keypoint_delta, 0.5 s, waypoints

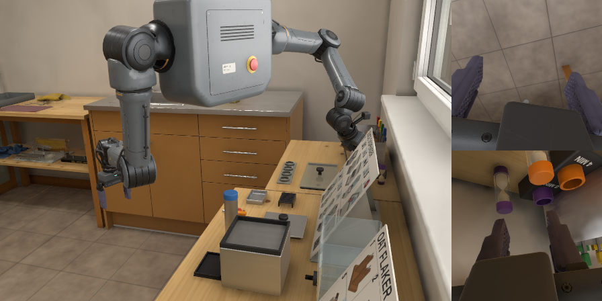R 505 488 1383, 60 73 32, -47 0 88, 44. L -442 626 1342, 0 100 0, 68 0 74, 94. Base. Camera 613, -1 31 95, 100 4 0

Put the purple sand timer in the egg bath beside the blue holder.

R512529498522475471546476481 L500500501 B500500500
